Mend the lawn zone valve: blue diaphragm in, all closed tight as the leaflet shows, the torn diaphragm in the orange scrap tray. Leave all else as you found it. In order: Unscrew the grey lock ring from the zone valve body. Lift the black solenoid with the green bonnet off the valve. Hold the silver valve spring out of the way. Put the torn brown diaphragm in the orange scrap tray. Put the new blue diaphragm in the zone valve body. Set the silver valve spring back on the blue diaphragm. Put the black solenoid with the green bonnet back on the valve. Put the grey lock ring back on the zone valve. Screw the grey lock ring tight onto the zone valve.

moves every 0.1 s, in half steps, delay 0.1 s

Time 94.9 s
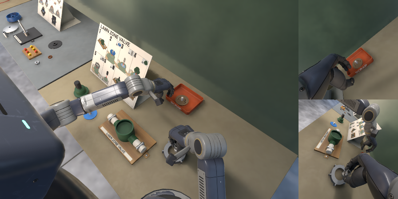C552 R521671329500600500454500589014t515531624i521561626m504560626r487554622l472556609e541667246 L512678395515598513425520437030t515476624i523430625m506431625r490460565l478461559e409649353

L409504447494496506500e435536455
L405504453494494506500e437534449
L404504459494494506500e437528445
L400502469494496506500
L399502475494494506500
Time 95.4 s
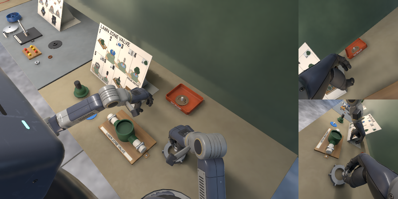C552 R521671329500600500454500589014t515531625i521561626m504560626r487554622l472556609e541666246 L487679382511599510428515433030t515476624i523430625m506431625r490460566l478461559e391659340

L397504484494494506500
L398504494494494506500e445506441
L398504506494494506500e445496451
L397504514494496506500e450492457
L399502523494496504500e452486465
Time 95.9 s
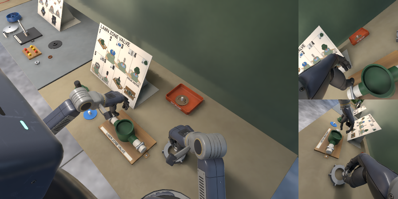C552 R521671329500600500454500589014t515531625i521561626m504560626r487554622l472556609e541666246 L462679378507599507431510428030t515476624i523430625m506431625r490460566l478461559e376663322

L401500529494494504500
L402500533494494506500
L402502533494494506500
L404506533496494504500
L410516531496494502500e473484481
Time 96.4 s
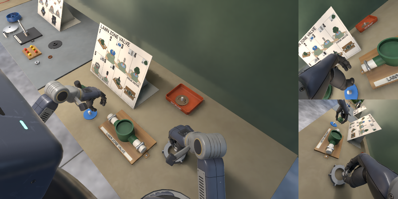C552 R521671329500600500454500589014t515531625i521561626m504560626r487554622l472556609e541666246 L432680387502600502435503424030t515476624i523430625m506431625r490460566l478461559e365658314

L435542524496496502500
L461564514498498502500
L484564505500498502500
L496550498
L502538496
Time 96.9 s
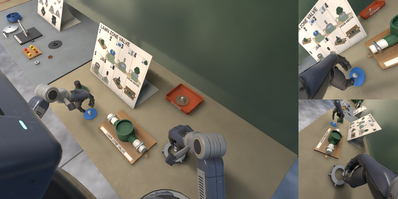C552 R521671329500600500454500589014t515531625i521561626m504560626r487554622l472556609e541666246 L416692392500600500438500422030t515476624i523430625m506431625r490460566l478461559e363659307

L502528498
L500514498
hold
hold
hold
hold
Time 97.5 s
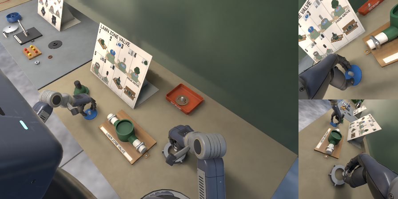C552 R521671329500600500454500589014t515531625i521561626m504560626r487554622l472556609e541666246 L417698392500600500438500422030t515476624i523430625m506431625r490460566l478461559e366661305

hold
L502500498
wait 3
L500500498t500495500i500504500m500505500
L500502498
Lt500495500i500504500m500505500
Lt500496500i500504500m500505500
Lt500496500i500504500m500505500
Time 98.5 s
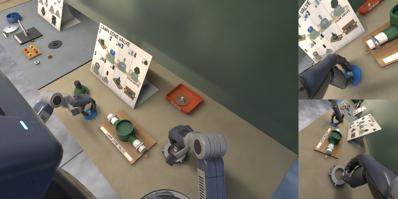C552 R521671329500600500454500589014t515531625i521561626m504560626r487554622l472556609e541666246 L417699392500600500438500422021t515471624i523434625m506436625r490460566l478461559e366661305

Lt500496500i500504500m500505500
Lt500496500i500504500m500505500
Lt500496500i500504500m500505500
Lt500496500i500504500m500505500
Lt500501500i500505500m500501500
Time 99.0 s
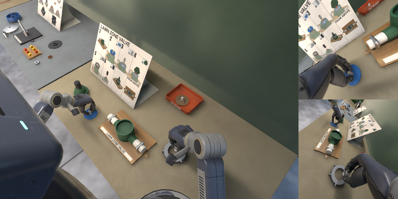C552 R521671329500600500454500589014t515531625i521561626m504560626r487554622l472556609e541666246 L417699392500600500438500422010t515466624i523439625m506442626r490460566l478461559e366661305

Lt500498499i500501500m500502499
Lt500493498i500502499m500504498
Lt501486496i499503498m500506497r500500497l501499498
L500498498t501488496l501499497
Rt501506499m500498499 L500494498t501489497r500500497
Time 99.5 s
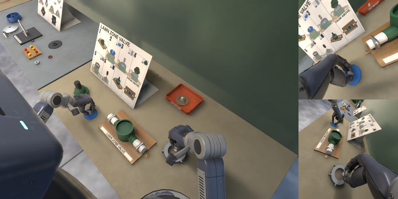C552 R521671329500600500454500589014t515531625i521561626m504560626r487554622l472556609e541666246 L417699392500600500438500422006t515465624i524442625m507444626r490460565l478461559e366661305

L500488498i499505499r500500497l501499498
L500482498r500500497l501500498
L500482498t500490497l500500498
L500488498i499506498r500500497l500500498
Ll500500498
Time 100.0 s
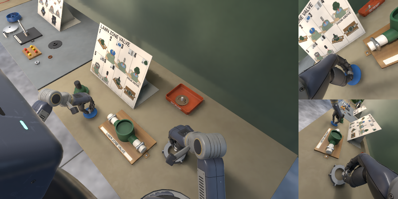C552 R521671329500600500454500589014t515531625i521561626m504560626r487554622l472556609e541666246 L417696392500600500438500422006t516464624i523441626m507444625r490460561l479460555e365661306

Lr500499497l500499498
Lt500489496l500499498
L500494498
L500478498t500490497i499505498m499505498r500499499l500499499e489490511
L500458498e483484517
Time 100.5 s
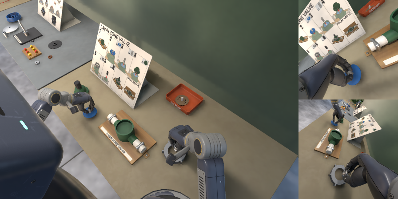C552 R521671329500600500454500589014t515531625i521561626m504560626r487554622l472556609e541666246 L417695392500600500438500422006t516464624i524442625m507444625r490459557l478459552e365660306

L500436498e479478525
L506420496500502500500r499499499e478472533
L527422481500510500500e482474535
L550438465502518500500e492482532
L570462452502524500500e502492528
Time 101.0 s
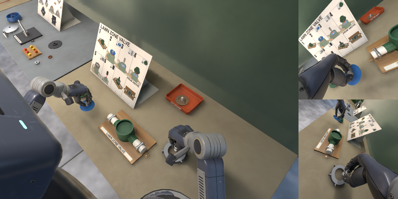C552 R521671329500600500454500589014t515531625i521561626m504560626r487554622l472556609e541666246 L419678391500600500435500424006t515464624i524442625m506445625r490458556l478458551e360654313

L581480444502528502500e510498528
L585488441502530502500e514500529
L585488441502530500500e518502535
L583488441502530500500e520500539
L583490441504530500500e524498545
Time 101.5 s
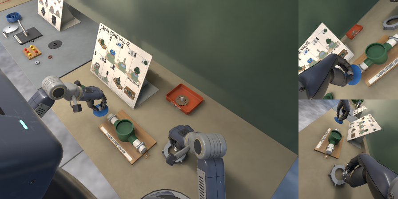C552 R521671329500600500454500589014t515531625i521561626m504560626r487554622l472556609e541666246 L441672377499600503418501443006t515464624i524442625m506445625r490458556l478458551e362653321

L583490441504530500500
L581492444502528498500
L568506452502524498500
L550524463502518498500
L527536481
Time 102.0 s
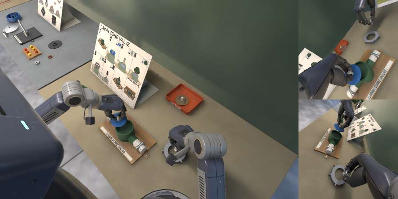C552 R521671329500600500454500589014t515531625i521561626m504560626r487554622l472556609e541666246 L463671362500600506406502467006t515464624i524442625m506445625r490458556l478458551e371654333

L508540492500504500500
L498536498
L498530500
L500526498
R500500498 L498522498e493502488
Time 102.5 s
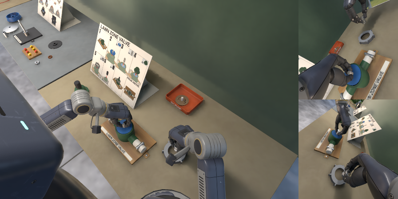C552 R521671329500600500454500589014t515531625i521561626m504560626r487554622l472556609e541666246 L466680360500600506404502471006t515464624i524442625m506445625r490458556l478458551e372657329

L498512498
hold
hold
L500500498t500495498i500503499m500502499
R496498500 Lt501500500i500501500m500501500
R482498507 Lt500501500i500498500m500498500
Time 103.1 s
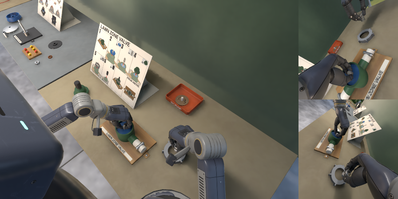C552 R521671329500600500454500589014t515531625i521561626m504560626r487554622l472556609e541666246 L466683360501600506404502471006t515464624i524442625m506445626r490458556l478458551e371658327

R467496518e515494523 L498496498t500503500i500497500m500497500
R445494529e522490541 L498480498t500504500i500496500m500496500
R428492540 L498460500t500508500i500492500m500489500r500501502l500501501
R418492546 L490442509t500515500i500485500m500483500r501503503l500502504
R415492549 L479434519t500520500i500480500m500482500r500501506l500501503
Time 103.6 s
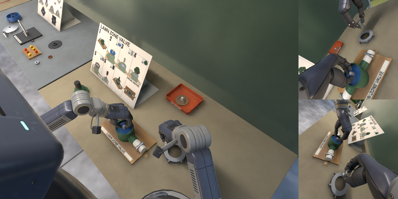C552 R510670335500600500454500589014t515531625i521561626m504560626r487554622l472556609e545665255 L466679360500600506404502471016t515469624i524437625m506439626r490458556l478458552e372657330

R412492547t500507498m500498498 L458450540i500486500m500484500r500501504l501502504
R410490547t500508498 L439476559498500500500r500500503l501502503
R410490547i500495499e491472593 L430494568r500500502l501501503
R413492549i500495498m500497499e483470589 L428500568498500500500r500500502
R415492549e473470586 L428500570r500500502l500500502
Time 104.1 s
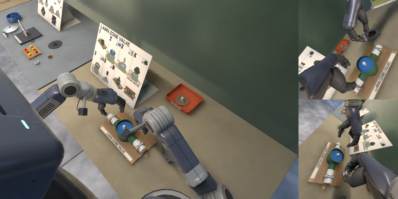C552 R486668349500600499454501589013t515531625i521561626m504560625r487554622l472556609e545659280 L454669373501600505404502471056t515489624i524418625m506418626r490460562l479462557e366650332

R418494544e466472576 L430500570498500500500r500500502
R436512534 L432502568r500500502l500500501
R459530522 L432502568l500499501
R482536509 L432500568498498502500e487474515
R498536498 L432498568e489470523
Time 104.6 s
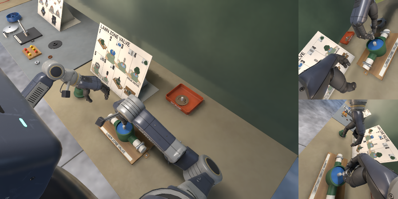C552 R468669360501600500454501589013t515531625i521560625m504559625r487554622l472556609e537653297 L436670390501600503404502471056t515489624i524418625m506417626r490460565l478462559e361646331

R504532496 L432498568e495472524
R502528498 L432500568500500500500e499474526
R502524498 L432502568498500500500e504470532
R502522496 L432502568e508468538
R502512498 L432500568500500502500e512464541
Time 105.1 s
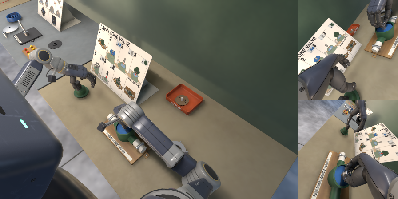C552 R466679360500600500454500589013t515531625i521560625m504560625r487554622l472556609e536657293 L414670412501600501404501471056t515489624i524418625m506417626r490460566l478461560e359638338

L435500566500500502500e516462543
L447510553
L460522538
L479526519500500500500
R500500496 L494526502
